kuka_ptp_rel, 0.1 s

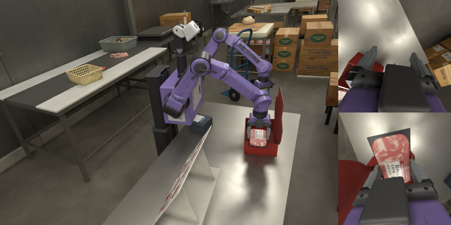R joints 152 3 10 104 5 -58 117, 495 -197 128, -1 -1 -100, -100 -4 1, 80. L joints 152 11 9 104 -2 -59 155, 500 235 133, 0 0 -100, 82 57 0, 94. Torso joints 676. Base. Camera 494 -1271 883, -35 80 -49, 93 34 -12

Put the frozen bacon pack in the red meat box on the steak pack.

R: PTP_REL {A1 -0.99, A2 -2.60, A3 1.84, A4 -2.16, A5 1.61, A6 -0.86, A7 2.04}
R: GRIP(74.9)
